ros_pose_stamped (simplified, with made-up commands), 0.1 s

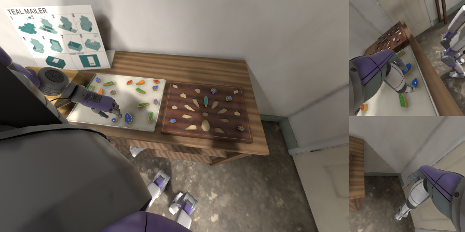R 401 -359 342, 1 0 -100, 99 -17 1, 96, tips 15 -12 123, 21 106 124, 4 106 125, -13 107 122. L 165 411 53, 1 0 -100, -59 81 -1, 30, tips 16 -15 125, 15 -78 126, 6 -43 74, -10 -40 66. Base. Head 37 62. Camera 137 39 517, 38 29 -88, 61 -79 0
right_pose: {position: {x: 0.4014, y: -0.3594, z: 0.3417}, orientation: {x: 0.765, y: 0.644, z: 0.003, w: 0.001}}
right_gripper: {position: 0.0960}
right_thumb: {thumb_x: 0.0149, thumb_y: -0.0120, thumb_z: 0.1231}
right_index: {index_x: 0.0211, index_y: 0.1056, index_z: 0.1242}
right_middle: {middle_x: 0.0039, middle_y: 0.1063, middle_z: 0.1253}
right_ring: {ring_x: -0.0125, ring_y: 0.1067, ring_z: 0.1216}
left_pose: {position: {x: 0.1655, y: 0.4108, z: 0.0525}, orientation: {x: -0.308, y: 0.951, z: -0.003, w: 0.003}}
left_gripper: {position: 0.0301}
left_thumb: {thumb_x: 0.0156, thumb_y: -0.0154, thumb_z: 0.1248}
left_index: {index_x: 0.0154, index_y: -0.0776, index_z: 0.1258}
left_middle: {middle_x: 0.0064, middle_y: -0.0434, middle_z: 0.0737}
left_ring: {ring_x: -0.0100, ring_y: -0.0405, ring_z: 0.0661}
base: {forward: 0.0000, left: 0.0000, turn_left: 0.000}
head: {pan: 0.652, tilt: 1.078}

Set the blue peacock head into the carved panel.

right_pose: {position: {x: 0.4014, y: -0.3594, z: 0.3416}, orientation: {x: 0.765, y: 0.644, z: 0.002, w: 0.002}}
left_pose: {position: {x: 0.1580, y: 0.4186, z: 0.0415}, orientation: {x: -0.298, y: 0.954, z: 0.000, w: 0.002}}
left_gripper: {position: 0.0300}
left_thumb: {thumb_x: 0.0156, thumb_y: -0.0155, thumb_z: 0.1248}
left_index: {index_x: 0.0154, index_y: -0.0772, index_z: 0.1258}
left_middle: {middle_x: 0.0064, middle_y: -0.0433, middle_z: 0.0736}
left_ring: {ring_x: -0.0100, ring_y: -0.0405, ring_z: 0.0662}
base: {forward: -0.0001, left: 0.0000, turn_left: 0.000}
head: {pan: 0.650, tilt: 1.077}
